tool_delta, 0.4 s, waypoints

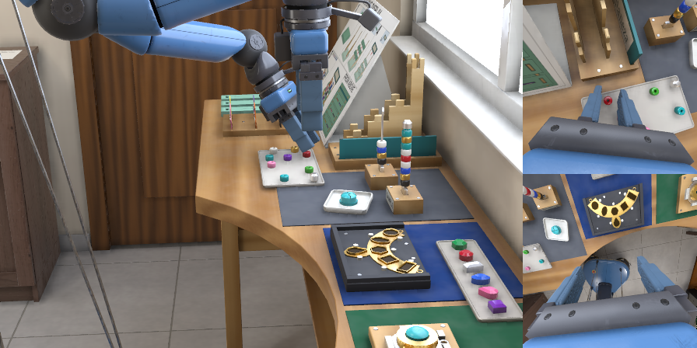R 60 326 1136, 2 100 1, 2 0 -100, 94. L 82 515 1579, 52 83 -19, -34 0 -94, 30. Base. Camera 553, -1 35 94, 100 3 0

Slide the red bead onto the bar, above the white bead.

R500500500 L493500509 B500500500
